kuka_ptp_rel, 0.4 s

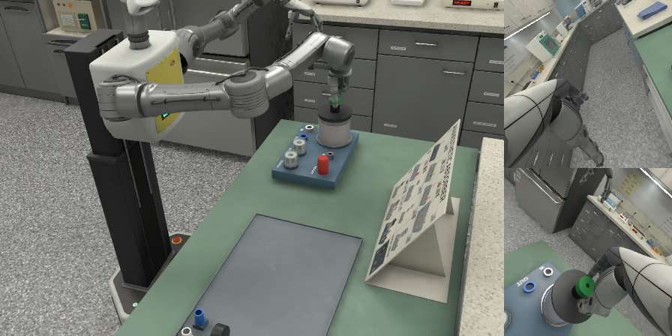R joints 96 22 -71 76 110 -60 -25, 637 179 195, 1 -1 -100, -9 100 -1, 27, tips 14 20 134, 16 81 135, 7 47 80, -11 44 71. L joints -4 80 37 132 73 -100 50, 444 539 275, -1 0 -100, -93 -36 1, 104, tips 9 10 133, 25 -112 135, 7 -113 135, -11 -113 131. Torso joints 697. Base. Camera 888 -1304 954, -29 77 -56, 95 31 -7

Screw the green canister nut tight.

R: PTP_REL {A1 1.26, A2 -12.92, A3 10.30, A4 -27.43, A5 6.31, A6 -26.19, A7 -39.50}
R: GRIP(27.5)
L: PTP_REL {A1 0.10, A2 0.18, A3 -0.03, A4 0.22, A5 0.11, A6 -0.10, A7 0.30}
